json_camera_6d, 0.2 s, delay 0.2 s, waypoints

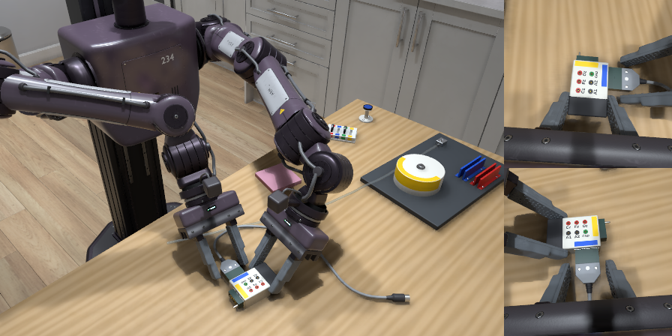R -42 172 811, 36 93 4, -83 34 -45, 47. L 24 184 789, -47 85 23, -56 -50 66, 49. Camera 646, 0 -80 -60
{"right": {"position": [-0.042, 0.172, 0.811], "rotation": [0.433, -0.129, -0.892, -0.826, 0.340, -0.450], "gripper": 0.047}, "left": {"position": [0.024, 0.184, 0.789], "rotation": [-0.677, -0.183, -0.713, -0.562, -0.497, 0.662], "gripper": 0.049}}

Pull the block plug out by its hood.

{"right": {"position": [-0.042, 0.171, 0.811], "rotation": [0.438, -0.132, -0.889, -0.821, 0.344, -0.456], "gripper": 0.007}, "left": {"position": [0.024, 0.183, 0.789], "rotation": [-0.679, -0.174, -0.713, -0.565, -0.495, 0.660], "gripper": 0.039}}
